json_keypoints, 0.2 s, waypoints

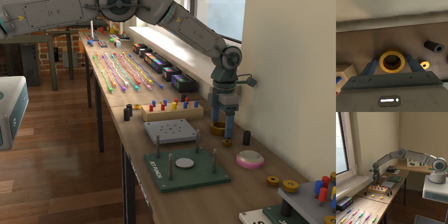R 746 2 15, 1 0 -100, 4 -100 0, 84. Base. Camera 327 -883 428, 25 90 -35, 96 -26 2
{"arm": {"points": [745.7, 2.0, 135.1, 744.6, 53.5, 14.9, 748.3, -50.4, 15.3]}, "base": [0.0, 0.0, 0.000]}

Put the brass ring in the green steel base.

{"arm": {"points": [745.9, 2.0, 135.1, 745.6, 33.5, 15.0, 747.8, -30.5, 15.2]}}
